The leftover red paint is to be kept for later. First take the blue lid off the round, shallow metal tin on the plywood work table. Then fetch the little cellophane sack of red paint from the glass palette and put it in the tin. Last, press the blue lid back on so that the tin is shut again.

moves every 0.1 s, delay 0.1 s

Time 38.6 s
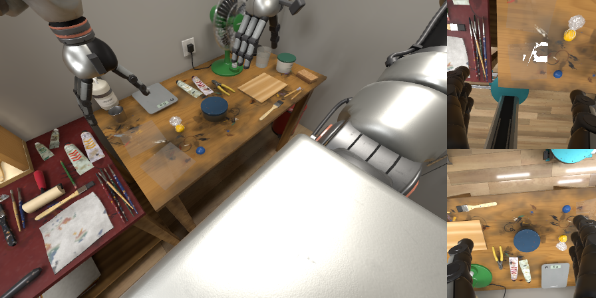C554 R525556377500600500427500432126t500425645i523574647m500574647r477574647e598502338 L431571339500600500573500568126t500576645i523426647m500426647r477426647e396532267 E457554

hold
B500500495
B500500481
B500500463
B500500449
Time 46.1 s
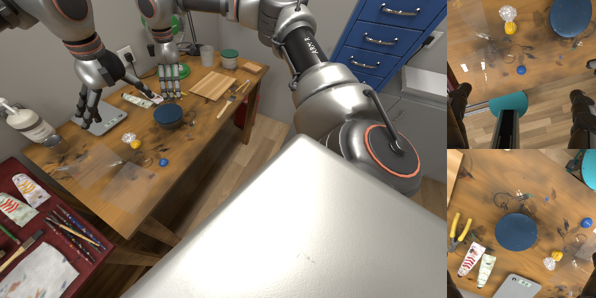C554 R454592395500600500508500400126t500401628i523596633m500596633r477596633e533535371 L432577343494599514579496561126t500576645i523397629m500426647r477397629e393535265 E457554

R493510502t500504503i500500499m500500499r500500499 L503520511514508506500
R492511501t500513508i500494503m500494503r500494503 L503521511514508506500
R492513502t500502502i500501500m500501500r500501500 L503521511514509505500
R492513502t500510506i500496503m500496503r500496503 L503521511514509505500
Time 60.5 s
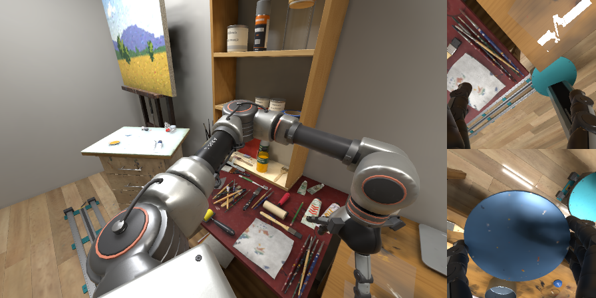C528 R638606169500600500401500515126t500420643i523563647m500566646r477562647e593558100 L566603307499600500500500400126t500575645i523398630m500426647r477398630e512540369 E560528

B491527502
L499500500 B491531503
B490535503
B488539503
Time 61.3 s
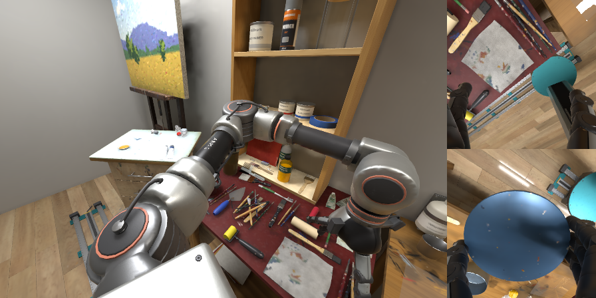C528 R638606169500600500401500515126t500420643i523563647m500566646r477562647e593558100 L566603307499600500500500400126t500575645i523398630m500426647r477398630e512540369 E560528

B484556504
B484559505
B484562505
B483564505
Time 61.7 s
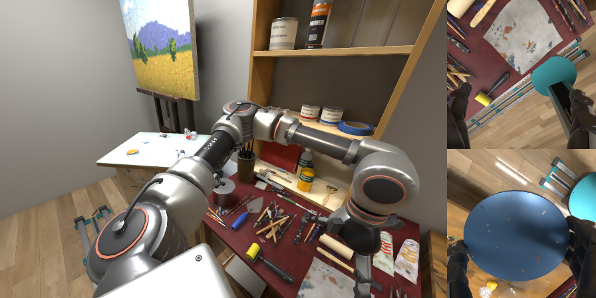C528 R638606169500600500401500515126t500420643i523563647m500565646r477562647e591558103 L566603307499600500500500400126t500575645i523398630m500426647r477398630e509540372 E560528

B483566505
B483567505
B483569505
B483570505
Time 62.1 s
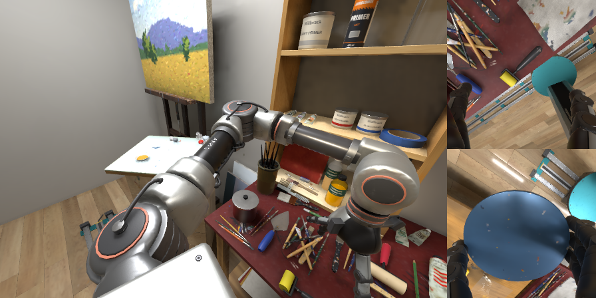C528 R638606169500600500401500515126t500420642i523563647m500565646r477562647e593558100 L567603307500600500500500400126t500575645i523398630m500426647r477398630e512540369 E560528

B483570506
B483570506
B484571505
B484571505
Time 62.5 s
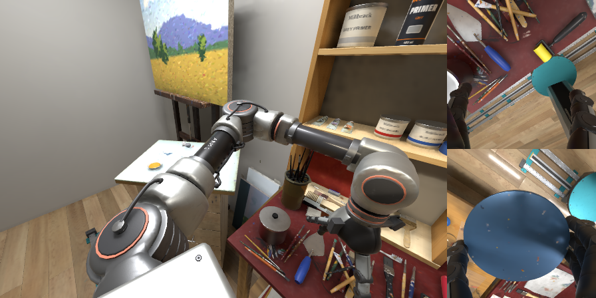C528 R638606169500600500401500515126t500420642i523563647m500565646r477562647e593558100 L567603307500600500500500400126t500575645i523398630m500426647r477398630e512540368 E560528

B484570505
B485569506
B485568505
B486567505
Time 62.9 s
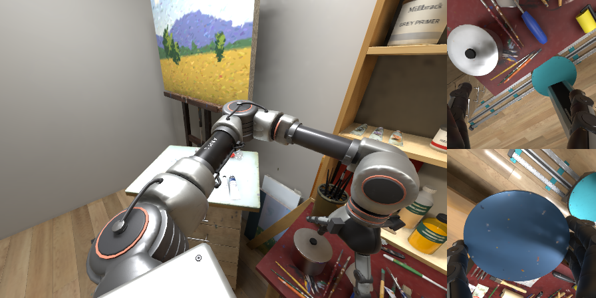C528 R638606169500600500401500515126t500420642i523563647m500565646r477562647e593558100 L567603307500600500500500400126t500575645i523398630m500426647r477398630e512540368 E560528

B487565505
B488562505
B488560505
B488557504
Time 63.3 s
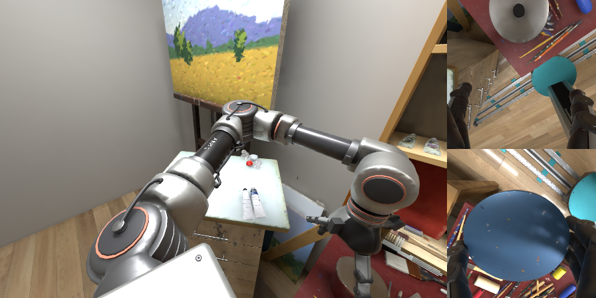C528 R638606169500600500401500515126t500420642i523563647m500565646r477562647e594558099 L567603307500600500500500400126t500575645i523398630m500426647r477398630e512540368 E560528

B490555504
B491551504
B491548504
B492544503
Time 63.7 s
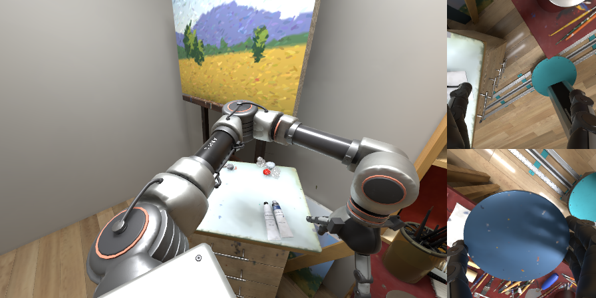C528 R638606169500600500401500515126t500420642i523563647m500565646r477562647e594558099 L567603307500600500500500400126t500575645i523398630m500426647r477398630e512540368 E560528

B493540503
B494536503
B494533503
B495528502
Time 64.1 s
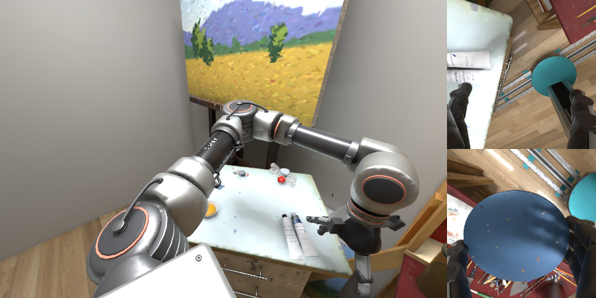C528 R638606169500600500401500515126t500420642i523563647m500565646r477562647e594558100 L567603307500600500500500400126t500575645i523398630m500426647r477398630e512540369 E560528

B497523501
B497519501
B497514501
B499509501
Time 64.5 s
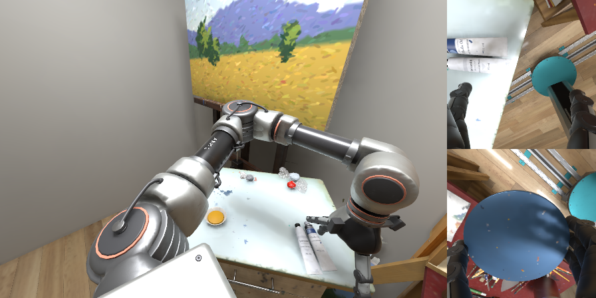C528 R638606169500600500401500515126t500420642i523563647m500565646r477562647e593558099 L567603307500600500500500400126t500575645i523398630m500426647r477398630e512540368 E560528

B500505501
hold
hold
hold
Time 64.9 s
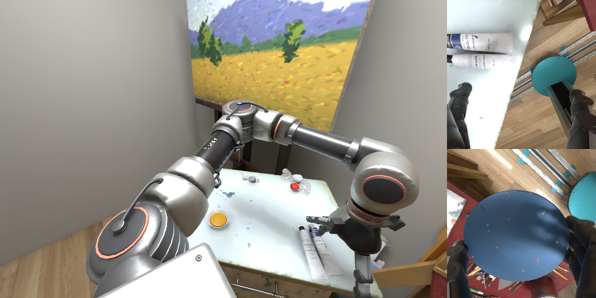C528 R638606169500600500401500515126t500420642i523563647m500565646r477562647e593558099 L567603307500600500500500400126t500575645i523398630m500426647r477398630e512540368 E560528

hold
hold
hold
hold
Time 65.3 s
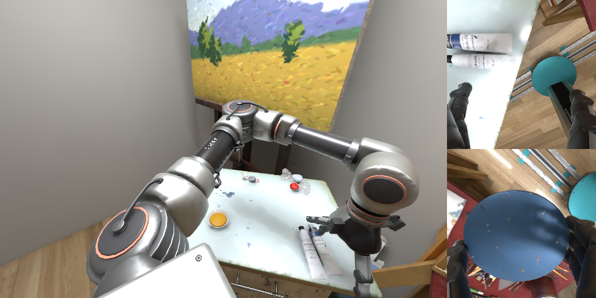C528 R638606169500600500401500515126t500420642i523563647m500565646r477562647e593558100 L567603307500600500500500400126t500575645i523398630m500426647r477398630e512540369 E560528

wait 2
Li500504503r500504503
Li500513510r500514510
Li500522514r500522514
Li500524514r500523514
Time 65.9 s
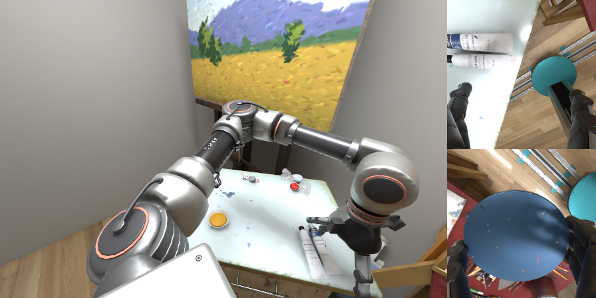C528 R638606169500600500401500515126t500420642i523563647m500565646r477562647e593558100 L567603307500600500500500400126t500575645i523402633m500426647r477402633e512540369 E560528

Lr500517509
Li500509504
hold
hold
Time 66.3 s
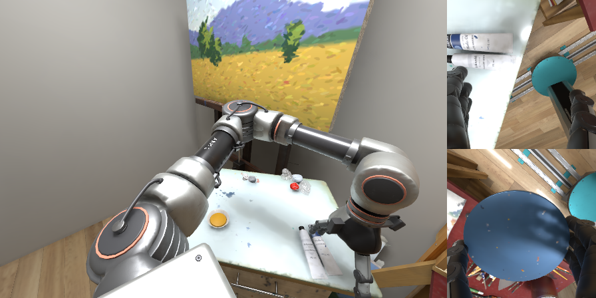C528 R638606169500600500401500515126t500420642i523563647m500565646r477562647e593558100 L567603307500600500500500400126t500575645i523425646m500426647r477425646e512540369 E560528

L502501513501500499500t500497500i500504500m500503500r500504500
L504502528502499498500t500491500i500509500m500509500r500509500
L505503539502499498500t500489500i500512500m500511500r500511500
L505504546502499498500t500490499i500511499m500510499r500511499
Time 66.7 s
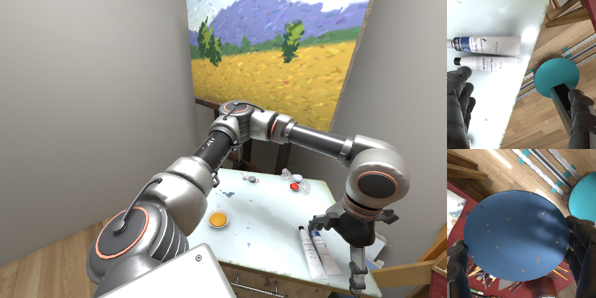C528 R638606169500600500401500515126t500420642i523563647m500565646r477562647e593558100 L567604313501600502501502400124t500572646i523430647m500430648r477430647e508541371 E560528

L506504549503498497500t500492499i500511499m500509499r500510499
L507504549504498497500t500493499i500511499m500510499r500511499
L507504549504498497500t500494500i500513500m500511500r500512500e478501507
L506504549503498497500t500493500i500513501m500512500r500513501
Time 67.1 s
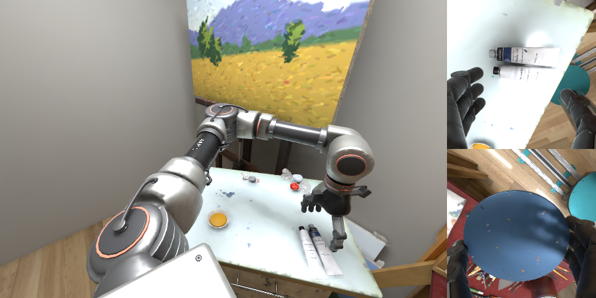C528 R638606169500600500401500515126t500420642i523563647m500565646r477562647e593558100 L570605334505600505503505400100t500561645i523445646m500443647r477444646e498545375 E560528

L506503550503499497500t500492500i500513501m500512500r500513501
L507504550504499496500t500491500i500505500m500512500r500511500
L507504549504498496500t500491500i500505500m500505500r500504500
L506504549504498497500t500490500i500504500m500505500r500503500
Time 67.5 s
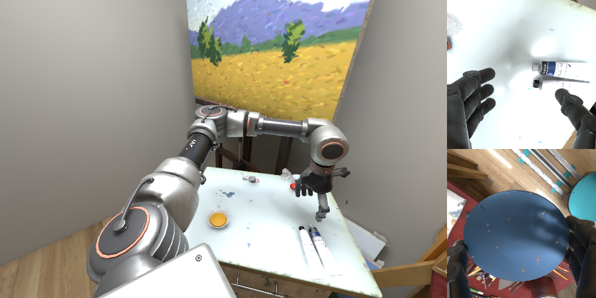C528 R638606169500600500401500515126t500420642i523563647m500565646r477562647e593558100 L574607357509599510506509401079t500554645i523458647m500457647r477459647e490546377 E560528

L507503549504498497500t500490500
L507503549503499497500t500499500i500501500m500502500
L507504548503499497500t500492499i500506499m500506499r500507499
L507504546504498496500t500497500i500501500m500501500r500501500
